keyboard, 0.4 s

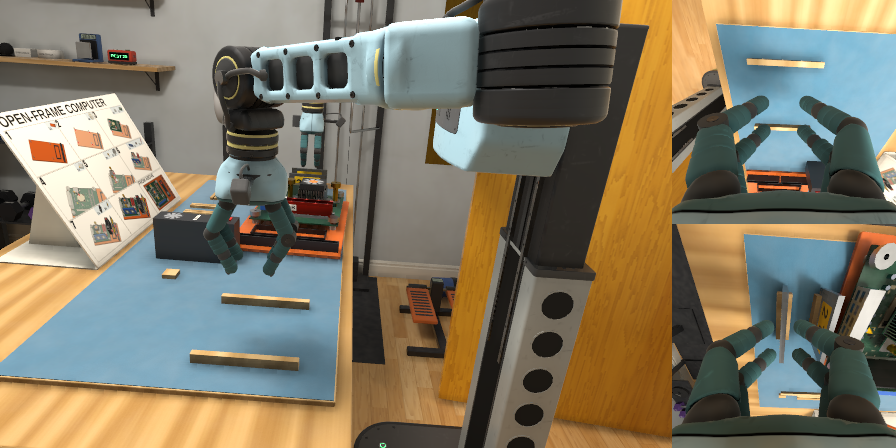R -54 293 1281, 0 100 0, 3 0 -100, 19, tips 18 -18 131, 19 18 131, -19 17 131, -19 -17 131. L -91 255 541, 0 100 1, -100 0 0, 31, tips 19 24 131, 19 -23 131, -19 -24 131, -19 24 131. Base. Camera 396, 2 35 94, 100 -6 0

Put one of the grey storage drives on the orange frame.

R> a1 f1 w1 e1 x1
